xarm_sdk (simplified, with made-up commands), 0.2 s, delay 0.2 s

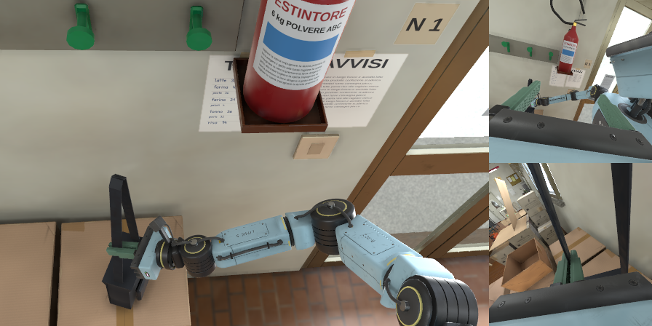R 571 -465 1076, 91 -19 -37, -27 -95 -17, 3. L 305 92 1628, -12 -99 -7, -99 12 1, 110. Camera 432 -22 2224, -12 -51 -85, -99 2 13
right.set_servo_cartesian([570.5, -464.6, 1075.6, -155.9, -66.0, -37.9])
right.set_gripper_position(22)
left.set_servo_cartesian([304.6, 91.8, 1628.5, 169.5, -86.0, -86.4])
left.set_gripper_position(850)

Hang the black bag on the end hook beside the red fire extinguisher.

right.set_servo_cartesian([562.2, -472.3, 1153.6, -157.4, -66.5, -44.8])
right.set_gripper_position(33)
left.set_servo_cartesian([304.1, 92.2, 1628.5, 169.8, -86.0, -86.7])
